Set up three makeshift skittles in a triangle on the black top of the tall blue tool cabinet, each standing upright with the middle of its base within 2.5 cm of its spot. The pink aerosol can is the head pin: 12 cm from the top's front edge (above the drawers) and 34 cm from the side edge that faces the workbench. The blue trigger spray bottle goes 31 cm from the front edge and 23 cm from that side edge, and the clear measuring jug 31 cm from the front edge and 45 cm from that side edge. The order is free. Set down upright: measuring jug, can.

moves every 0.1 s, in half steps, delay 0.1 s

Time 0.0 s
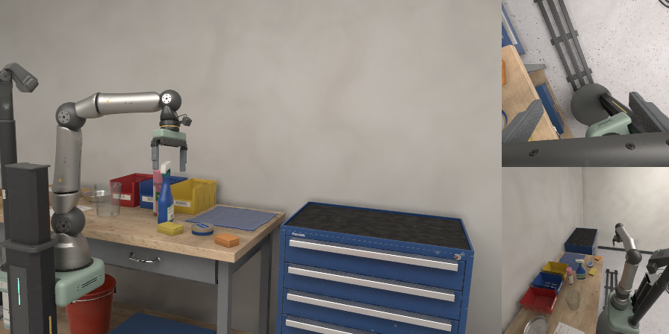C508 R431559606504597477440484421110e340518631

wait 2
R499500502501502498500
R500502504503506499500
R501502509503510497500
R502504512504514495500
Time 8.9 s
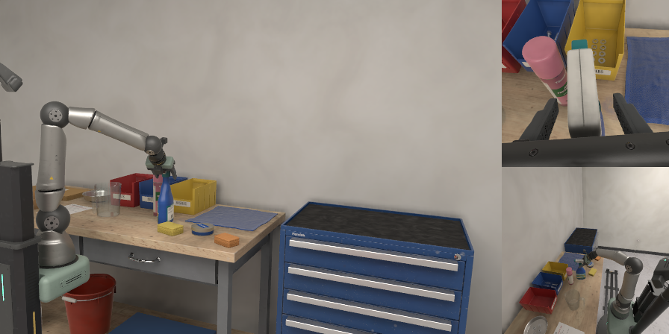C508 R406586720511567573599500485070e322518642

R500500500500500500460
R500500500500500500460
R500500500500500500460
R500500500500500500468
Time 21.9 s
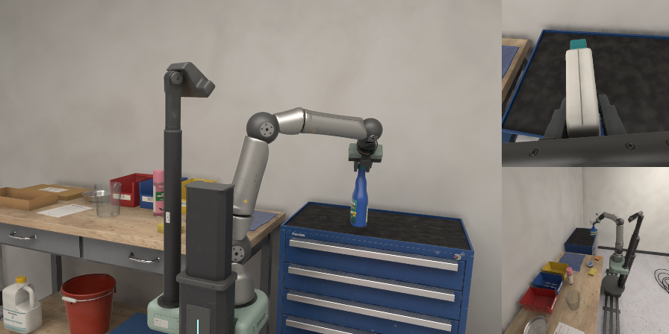C508 R600559645511567573599500485033e506520580

hold
hold
R502496516500502500500
R505498536500506500500
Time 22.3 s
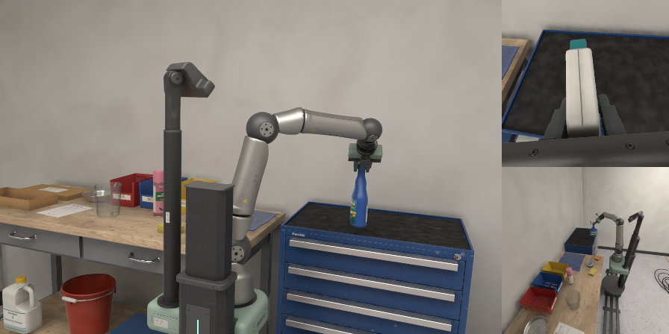C508 R600559646512568573599500484033e506520580

R510500566502508501500
R515500588502512501500
R517502604500514500500
R515500607500514500500
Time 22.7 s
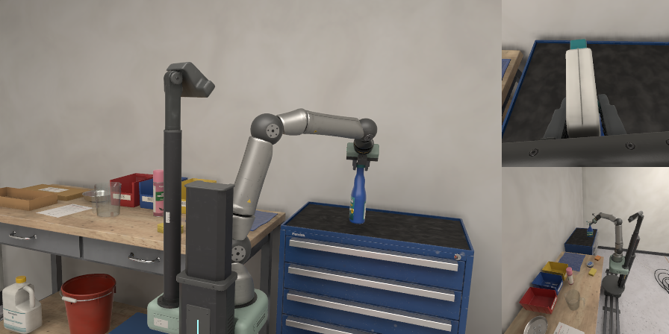C508 R603560665518568572597500476033e511522585

R518500606502514501500
R518500606503514499500
R517500608501516498500
R517500608500516500500
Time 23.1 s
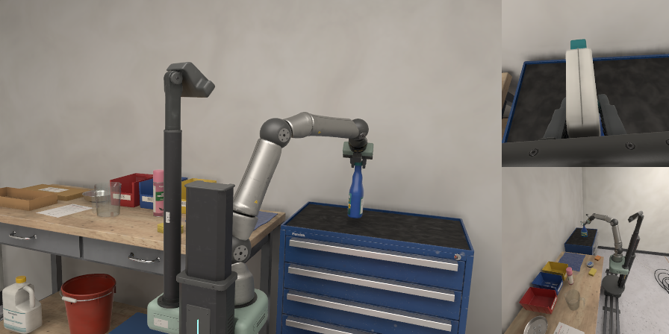C508 R608562692527567569593500464033e518526596

R518502606502514501500
R518502600503514499500
R513508581501512498500
R508518557500508500500
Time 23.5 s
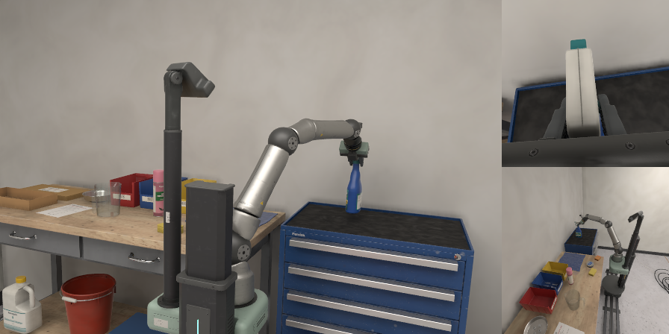C508 R611564712533567566590500456033e525534612

R506524528
R503526508
R499522497
R499516497
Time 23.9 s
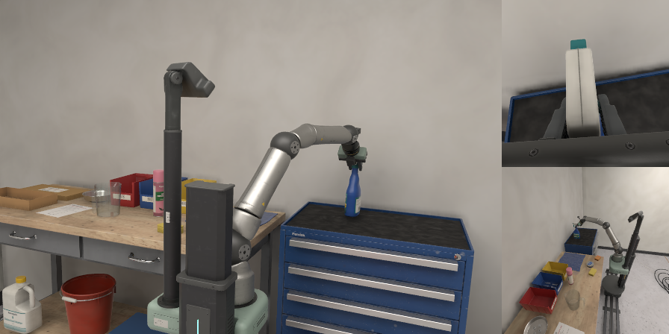C508 R612571714533567566589500455033e526536614

R498506499
R499504497
hold
hold
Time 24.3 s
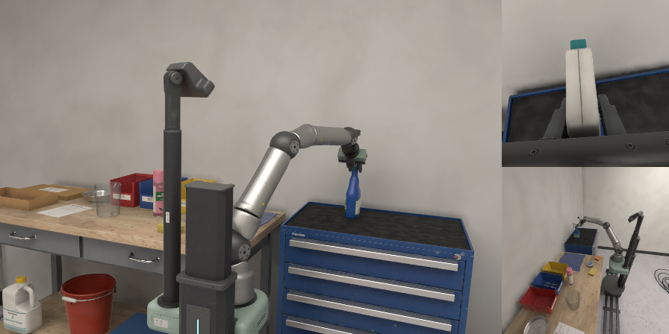C508 R612570714534567567589500455033e526536614

R500508500498500499538
hold
hold
R500500500
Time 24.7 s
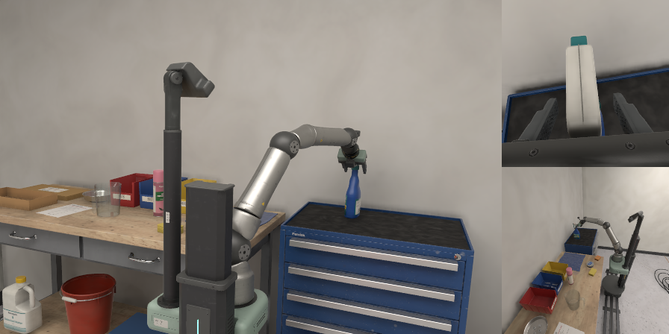C508 R612571714534567566589500455071e526536614

R498498499
R494488489
R488474476
R479456455
R471444439
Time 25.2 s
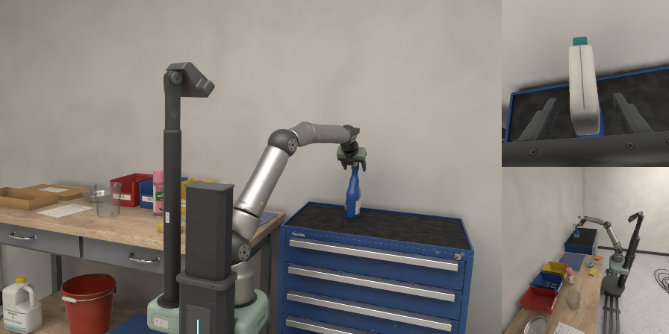C508 R608564707534567566589500455071e522532610

R465446421
R465464411499500502497
R467492403499498504500
R468518401
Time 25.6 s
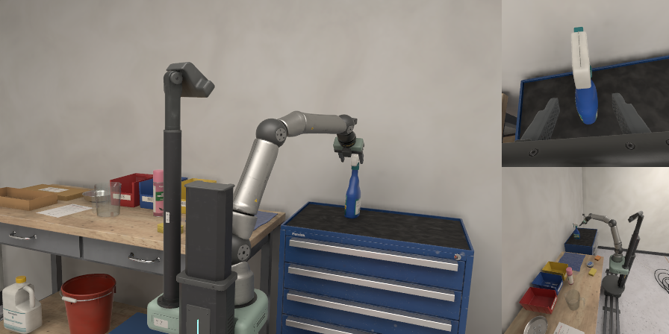C508 R601559687533567566590500455068e511524596

R473532401497496501500
R471536400496496500500
R473538401
R473538401497498503497
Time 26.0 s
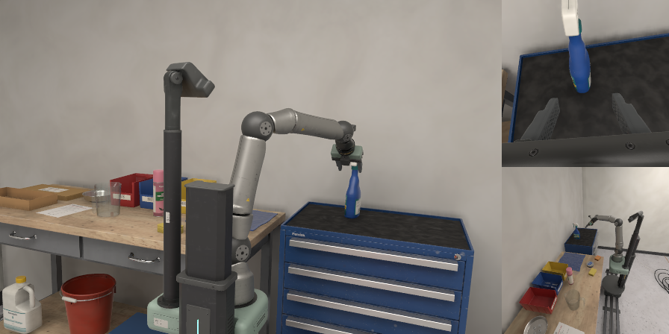C508 R595566668532568566590500457068e499519583

R473538401497496503500
R473538401497496501500
R473538401497496501500
R473538401497496503500
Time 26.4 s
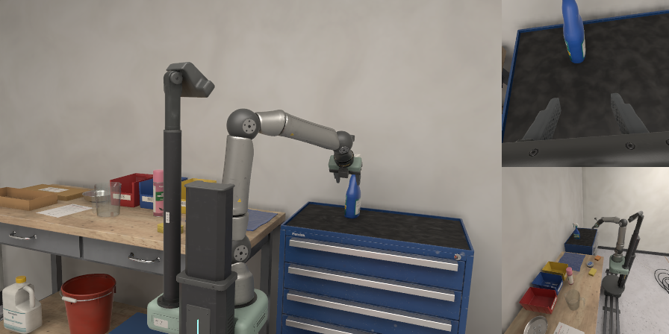C508 R589574645529570566591500459065e489518575

R473538401497496503500
R471538400496498500497
R473538401496498500500
R472538403497496503500e473502492
